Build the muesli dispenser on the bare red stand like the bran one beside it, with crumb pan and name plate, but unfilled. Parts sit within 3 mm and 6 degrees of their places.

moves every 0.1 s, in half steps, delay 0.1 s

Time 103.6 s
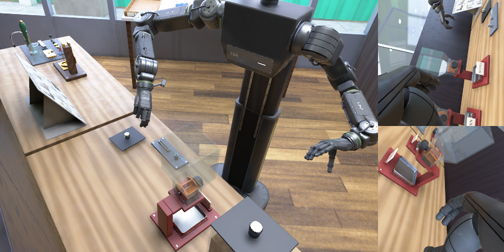C541 R464666449473595485520490403042t513512604i520566605m505567605r492534556l482533550e461608550 L621668402453569445588545483081t513510603i518411604m503410605r489410602l476412586e665632491

R432606609510550523500
R433608607510550523500
R435608601510548523500
R443604588510540520500
R452598569508532516500
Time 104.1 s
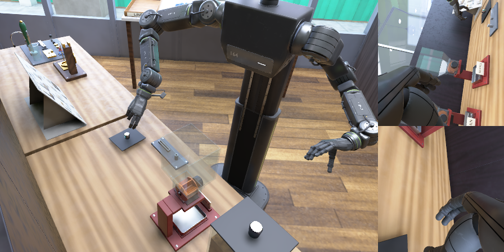C541 R450687471457590503488498401042t513512604i520566605m505567605r492534556l482533550e466611558 L621668402453569445588545483081t513510603i518411604m503410605r489410602l476412586e665632491

R465586546504522511500
R477572527
R487548513
R495526506502504501500
hold
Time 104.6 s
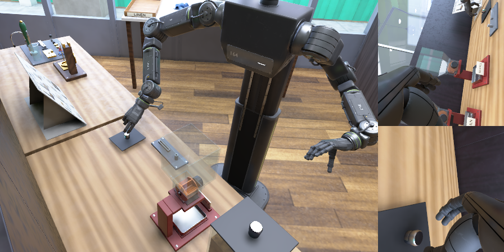C541 R443704481452587513473499404042t513512604i520566605m505567605r492534556l482533550e470620557 L620668402454569445588545483081t513510603i518411604m503410605r489410602l476412586e665632491

hold
hold
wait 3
R500498497
hold
hold
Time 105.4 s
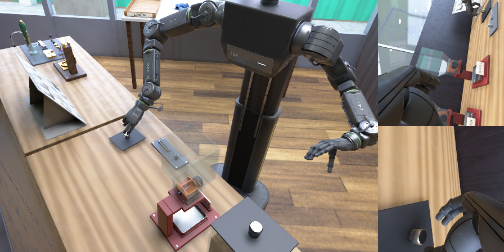C541 R443704481452587514472500404042t513512604i520566605m505567605r492534556l482533550e470620557 L621668402454569445588545483081t513510603i518411604m503410605r489410602l476412586e665632491

hold
hold
R497516500
R490534503500498500500
R488548503e505526484
R485552503
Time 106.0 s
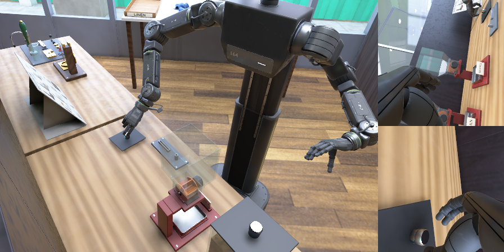C541 R442707480452587513473500404042t513512604i520566605m505567605r492534556l482533550e470622556 L621668402453569445588545483081t513510603i518411604m503410605r489410602l476412586e665632491

R485548503
R488538503
R492526504
hold
hold
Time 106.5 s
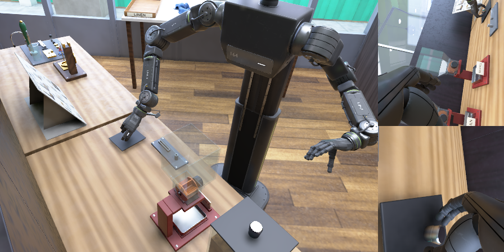C541 R439715481452587513473500404042t513512604i520566605m505567605r492534556l482533550e472626554 L620668402454569445588545483081t513510603i518411604m503410605r489410602l476412586e665633491

R500500500502500501500
hold
hold
hold
Rt500504500i500498500m500497500
Rt500506500i500496500m500495500
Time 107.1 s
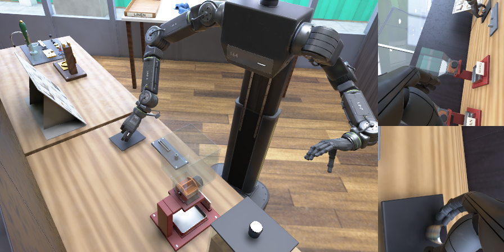C541 R439716481452587514473500404041t513512604i520566605m505567605r492534556l482533550e472627553 L621668402454569445588545483081t513510603i518411604m503410605r489410602l476412586e665633491

Ri500496500m500495500
Rt500504500i500496500m500495500
Rt500503500i500496500m500495500
Rt500503500i500496500m500495500
Rt500503500i500496500m500495500
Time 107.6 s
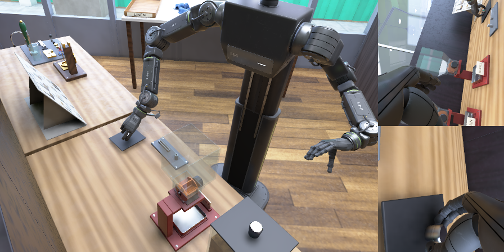C541 R439716481452587514473500404027t513519604i520560605m505559605r492534556l482533550e472627553 L621668402454569445588545483081t513510603i518411604m503410605r489410602l476412586e665633491

Rt500503500i500496500m500495500
Rt500503500i500496500m500495500
Rt499499500i500496500m500499500
Ri500496500
R502500501i500496500
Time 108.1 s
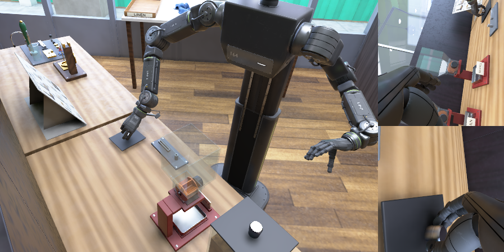C541 R439716481452587514473500404021t513520604i520554605m505554606r492534556l482533550e472627553 L621668402454569445588545483081t513510603i518411604m503410605r489410602l476412586e665633491

Rt500501500i500501500m500499499
Rt501510498i500498499m500495498r499500499l500500499
Rt501515497i499496499m500493498r499500497l501500498
Rt501513497i499495499
R501498498t501513496i499494498m499493497r500500498l501500498
R500490500t501514496i499493497m499492496r500500498l501500498
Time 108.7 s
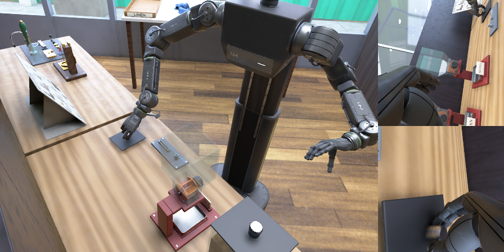C541 R439716481452587514473500404018t513522604i520553605m506553605r491534553l483533548e472627553 L621668402454569445588545483081t513510603i518411604m503410605r489410602l476412586e665633491

R500480500t501516496i499492498m499490497r500500498
R500466500i499492498m500491497r500500498l500500498
R501458498r500500498l500500498
R501458498t501517495i499492497m500491496r500500498
R500462500t501520494i499491497m500490495r500500498l500501498
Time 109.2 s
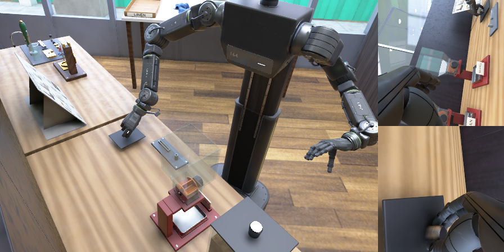C541 R439712481452587514473500404018t513522604i520552605m505553605r492534551l482533546e471624554 L620668402454569445588545483081t513510603i518411604m503410605r489410602l476412586e665633491

R503474500t501522493i498490497m499489495r500501498
R502484501
Rr500501499l500501499
R500496500m500489495r500501499
hold
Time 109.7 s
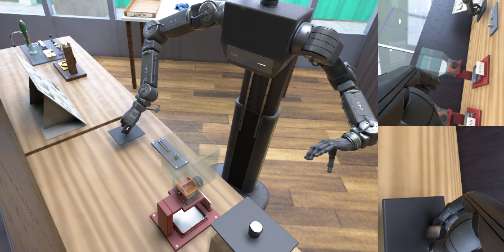C541 R439707481452587514473500404017t513523604i519552605m504552605r492535548l482534543e469621556 L620668402454569445588545483081t513510603i518411604m503410605r489410602l476412586e665633491

hold
R506482492500496500500
R512462484500490500500
R521434473500482500500
R527412465500476500500
R536388457500468500500
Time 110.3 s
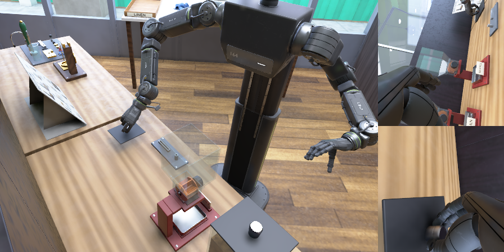C541 R441702479451587512477500403017t513523605i519552605m504552605r492535548l482534543e468618557 L620668402454569445588545483081t513510603i518411604m503410605r489410602l476412586e665633491

R540368448501464498500
R544354443501460498500
R547346438501458498500
R549342439501456498500
R550342438501456498500
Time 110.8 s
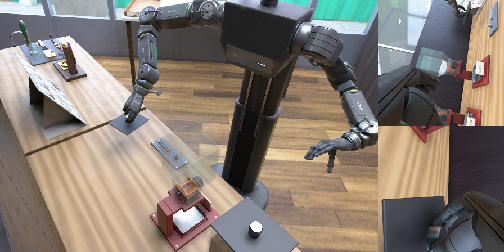C541 R448678469450587501500501400017t513523605i519552605m504552605r492535548l482534543e464606559 L620668402454569445588545483081t513510603i518411604m503410605r489410602l476412586e665633491

R550342438501456498500
R549342436500456500500t500521492i499489496r500501499l500501500
R549340436500454500500
R549340436500454497500e479482459
R549340436500454497500
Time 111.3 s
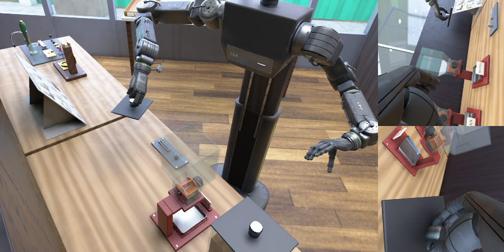C541 R457648456452587488528502404017t512523604i520552605m504552605r492536547l482535543e462598557 L620668402454569445588545483081t513510603i518411604m503410605r489410602l476412586e665633491

R551344430501454498500
R559356419501454498500
R570376405501452498500
R581408388501454498500
R589440374500456500500
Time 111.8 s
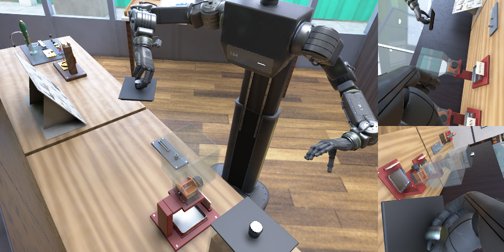C541 R469617440460588474559502419017t512523604i520552605m504552605r492536547l482535543e455599534 L620668402454569445588545483081t513510603i518411604m503410605r489410602l476412586e665633491

R596466364500458500500e500508329
R601484361498458499500e511490337
R602494359500456500500e524482340
R600496360498454499500e537484347
R597498363500454500500
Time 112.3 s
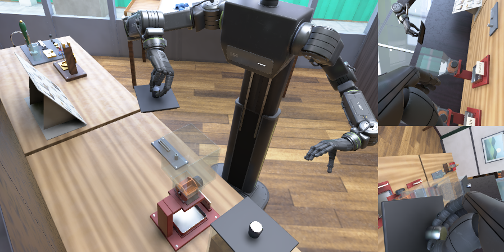C541 R485612416469588465578503437017t512523604i520552605m504552605r492536547l482535543e456599508 L620668402454569445588545483081t513510603i518411604m503410605r489410602l476412586e665633491

R592496369498456499500
R585494382498462499500
R577494395498468499500
R563504415498476499500
R548520434497484500500
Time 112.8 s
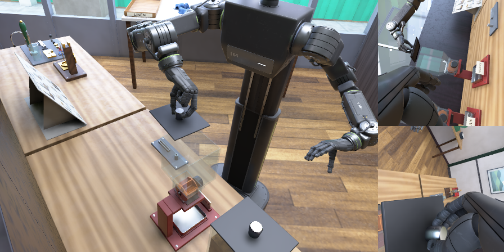C541 R503611390480589458592502462017t512523604i520552605m504552605r492536547l482535543e467596481 L621668402454569445588545483081t513510603i518411604m503410605r489410602l476412586e665632491

R530532457
R514538478
R505530494
R500518500500500500500
hold
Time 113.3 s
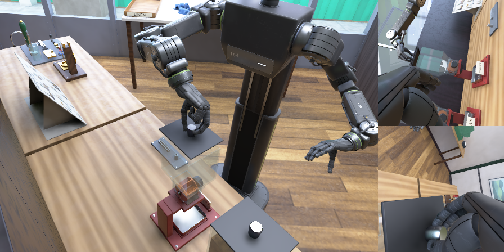C541 R510616381483588456595502468017t512523604i520552605m504552605r492536547l482535543e474598472 L621668402454569445588545483081t513510603i518411604m503410605r489410602l476412586e665632492

hold
hold
R499498504
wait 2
R498498506
R498496509
hold
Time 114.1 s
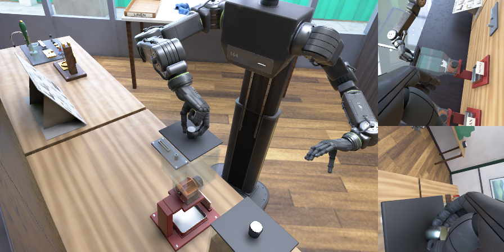C541 R509617381483589457595502468017t512523604i520552605m504552605r492536547l482535543e474599472 L621668402453569445588545483081t513510603i518411604m503410605r489410602l476412586e665632491

hold
hold
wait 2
R500502503500502497500
R498506503498504496500
R498510503498506493500
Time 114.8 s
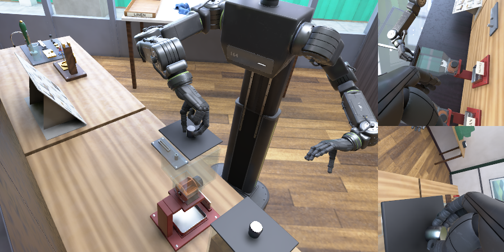C541 R509617381483589457595502468017t512523604i520552605m504552605r492536547l482535543e473599473 L621668402453569445588545483081t513510603i518411604m503410605r489410602l476412586e665632491

R498512503
R499514502498504496500
R500514503t502521493m500488494
R500514503
R500514503498500499500
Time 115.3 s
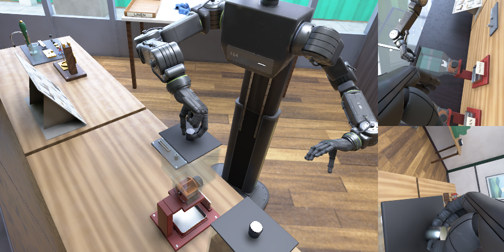C541 R509620381485589456594499465017t512522604i520552605m505552605r492536547l482535543e473601474 L621668402453569445588545483081t513510603i518411604m503410605r489410602l476412586e665632491

R500514503
hold
R499504504
hold
hold
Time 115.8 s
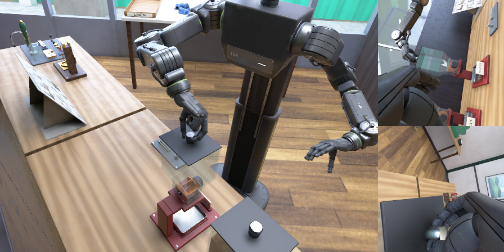C541 R509622381485589456594498465017t512522604i520552605m505552605r492536547l482535543e473603475 L621668402453569445588545483081t513510603i518411604m503410605r489410602l476412586e665632491

Rt501516495i499492497m500491496
Rt500506499i500497499m500497499
Rt500499500i500501500m500501500
Rt500499500i500501500m500501500
Rt500499500i500502500m500502500
Rt500498500i500502500m500502500
Rt500495500i500507500m500507500r500499501l500499501
Rt500490500i500512500m500512500l500500502
Rt500486500i500516500m500515500r500498505l500499503
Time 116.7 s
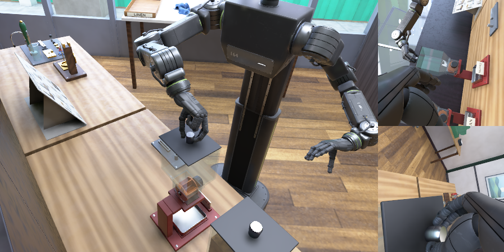C541 R509622381485588456594498465029t512517604i520558605m505559606r492535547l481535543e473603475 L621668402453569445588545483081t513510603i518411604m503410605r489410602l476412586e665632491

R500500503t500484500i500517500m500517500r500499504l501497503
Rt500483500i500518500m500517500l501498504
Rt501484499i500514500m500518500r500500502
Ri500509499l500500502
Ri500506499r500500502
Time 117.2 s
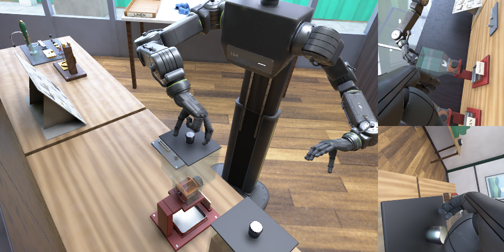C541 R509622381485588456594498465080t513492604i520585605m505586606r492534552l482533548e473603475 L621668402453569445588545483081t513510603i518411604m503410605r489410602l476412586e665632491

Rl500500501
Rr500500502l500500501
R499496504
R501486506
R502472511
R504454518e489474504
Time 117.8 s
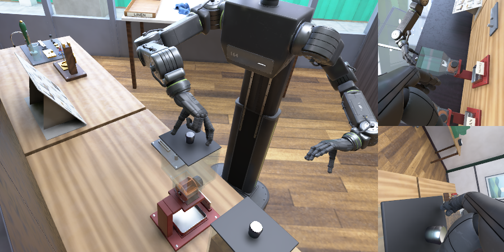C541 R509622381485589456594498465080t513490603i520589604m505590606r492534555l482533550e473603475 L621668402453569445588545483081t513510603i518411604m503410605r489410602l476412586e665632491

R503442530e483470512
R496444552e471472528
R486454575
R475468592
R470476603
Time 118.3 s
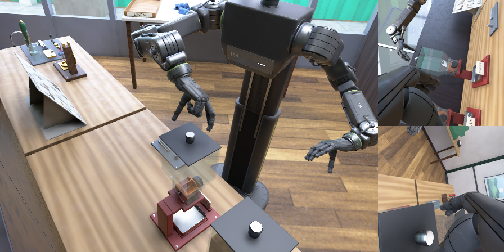C541 R508612389485588456594498465080t513490603i520589604m505590606r492534555l482533550e467598481 L621668402453569445588545483081t513510603i518411604m503410605r489410602l476412586e665633491

R466482607
R466484607
R467486606e460494592
R469486600e462480596
R472490589e469474587
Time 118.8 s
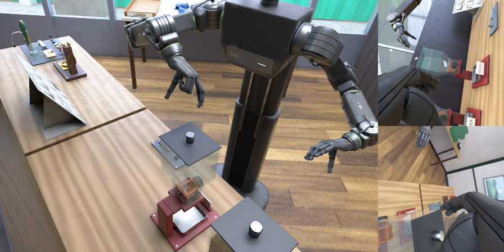C541 R503609407485588455594498465080t513490603i520589604m505590606r492534555l482533550e460599495 L621668402453569445588545483081t513510603i518411604m503410605r489410602l476412586e665633491

R477492573
R485494549
R492496527
hold
hold
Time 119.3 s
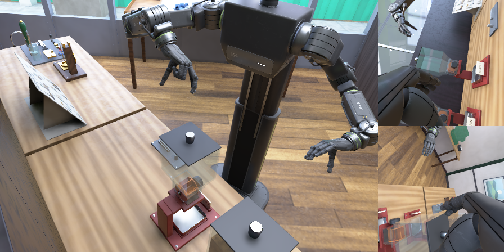C541 R498607420485588455594498465080t513490603i520589604m505590606r492534555l482533550e455596508 L620668402453569445588545483081t513510603i518411604m503410605r489410602l476412586e665633491

hold
hold
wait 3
R504500501
hold
hold
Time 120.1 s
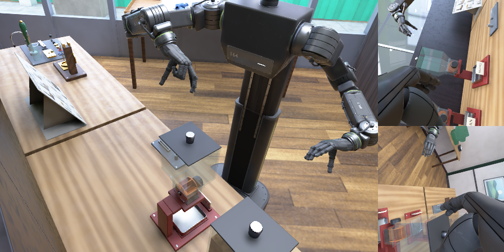C541 R498607420485588456594498465080t513490603i520589604m505590606r492534555l482533550e455596508 L621668402454569445588545483081t513510603i518411604m503410605r489410602l476412586e665633491

hold
hold
hold
hold
hold
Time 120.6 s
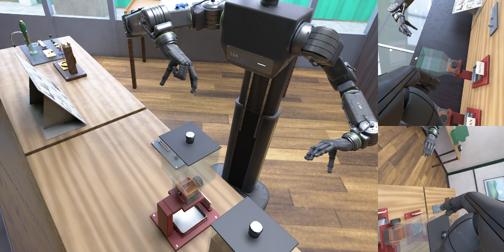C541 R498607420485588456594498465080t513490603i520589604m505590606r492534555l482533550e455596508 L621668402454569445588545483081t513510603i518411604m503410605r489410602l476412586e665633491

hold
hold
hold
hold
hold
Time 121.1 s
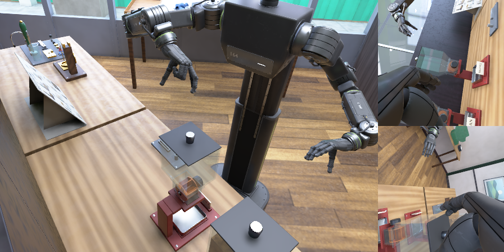C541 R498607420485588456594498465080t513490603i520589604m505590606r492534555l482533550e455596508 L621668402454569445588545483081t513510603i518411604m503410605r489410602l476412586e665633491

done
